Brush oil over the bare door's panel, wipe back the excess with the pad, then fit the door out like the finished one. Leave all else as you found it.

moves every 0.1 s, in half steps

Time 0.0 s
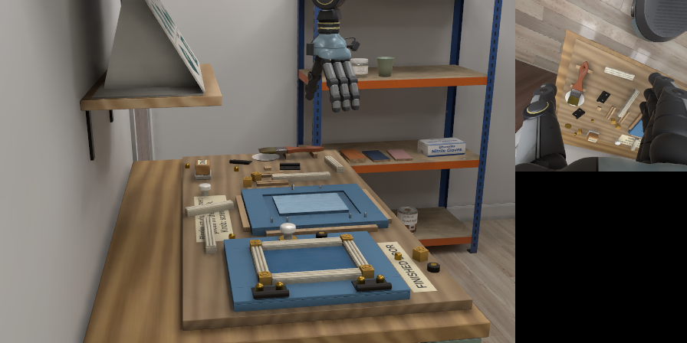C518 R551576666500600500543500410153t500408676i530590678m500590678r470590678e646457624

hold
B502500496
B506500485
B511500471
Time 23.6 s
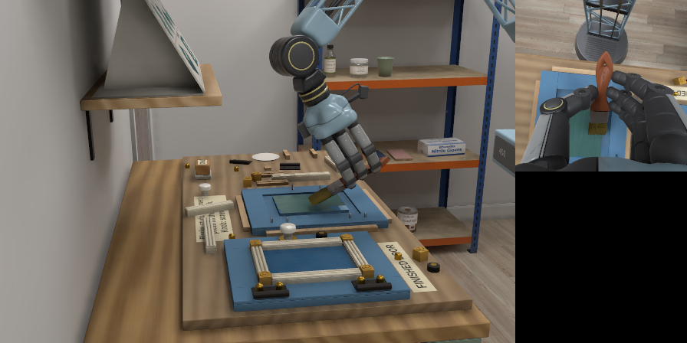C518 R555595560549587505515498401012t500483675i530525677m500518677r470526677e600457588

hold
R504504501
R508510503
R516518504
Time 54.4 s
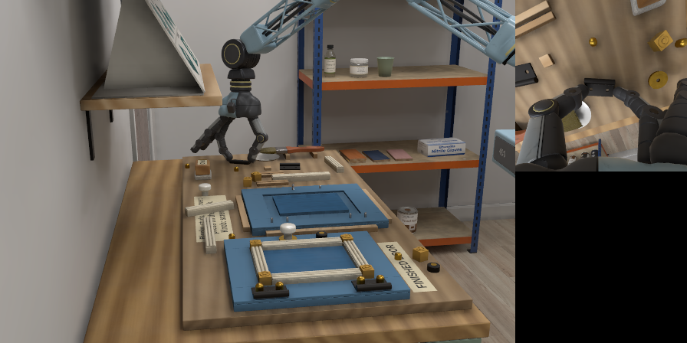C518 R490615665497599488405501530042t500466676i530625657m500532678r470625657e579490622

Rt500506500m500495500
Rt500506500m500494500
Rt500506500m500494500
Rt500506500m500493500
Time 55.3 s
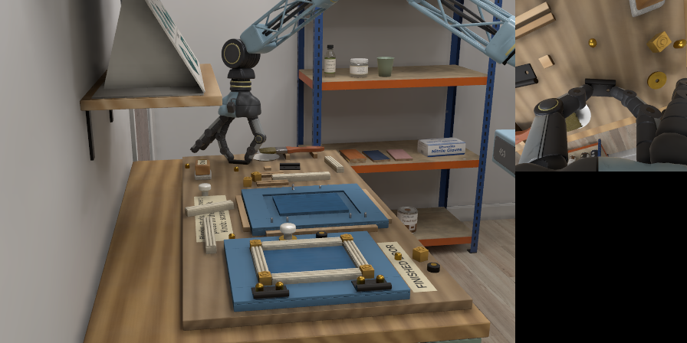C518 R490615664497599488405501530031t500473676i530622659m500527679r470622659e579490621

Ri500492506r500492506
Ri500492506r500492506
Ri500492506r500492506
R500498500i500492505r500492505
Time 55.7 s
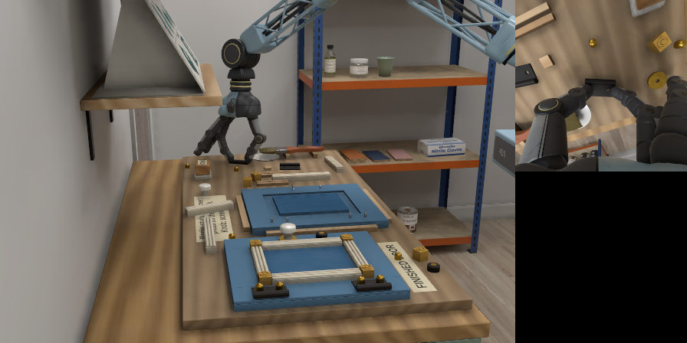C518 R490615664497599488405501530031t500473676i530613667m500527679r470612667e579490621

R501492498i500492505r500492505
R503482486i500492505r500493504
R507470470500498500500i500492505r500492504
R509460446500494500500i500492504
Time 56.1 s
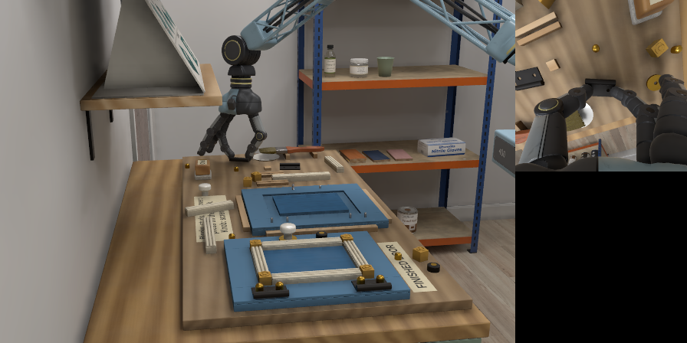C518 R491612661497599488404501530031t500473676i530603673m500527679r470603672e581487619

R513454424500492500500i500495502r500494503
R516456404501490498500i500497501r500494503
R520460392501490498500i500496501
R519466385498490499500
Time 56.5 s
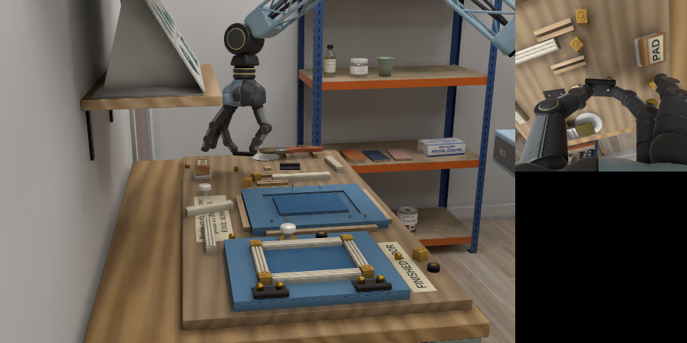C518 R494602642498599489403501523031t500473676i530597675m500527679r470596676e586475609

R520470384498488499500
R521476384501488498500
R522480382501488498500
R523484380498488499500
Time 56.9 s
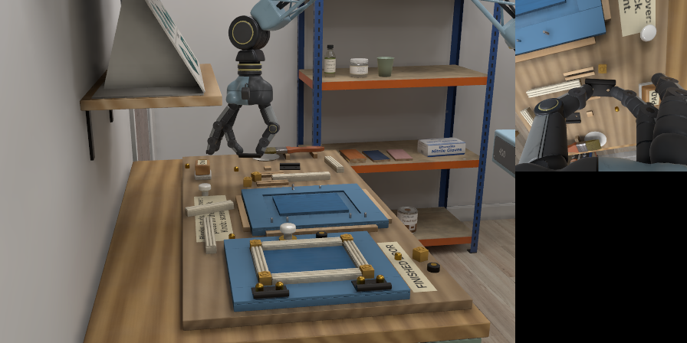C518 R498597616499599489401501515031t500473676i530594676m500527679r470595676e592465596

R522488382498490499500
R520492384498490499500
R520496382500488500500
R520500382500488500500
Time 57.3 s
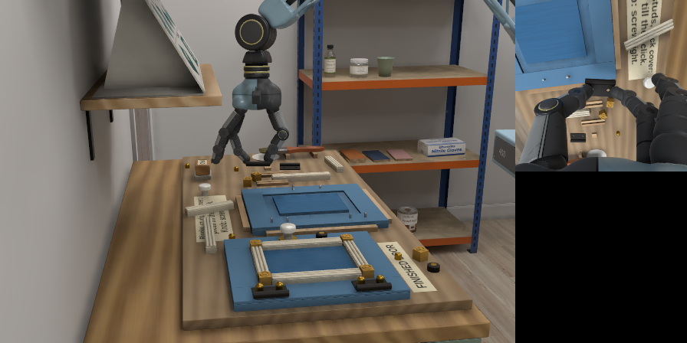C518 R503595590499599488400500506031t500473676i530594676m500527679r470595676e596459586

R523506380499488497500
R522510382499488497500
R521514384498490499500
R521520386500490500500
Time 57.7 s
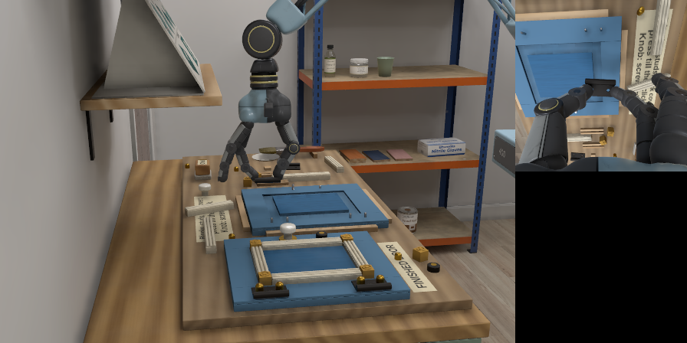C518 R507598564501599488400501498031t500473676i530594676m500527679r470595676e597458576

R519526390500490500500
R518530404498490499500
R515528425498492499500
R510522450
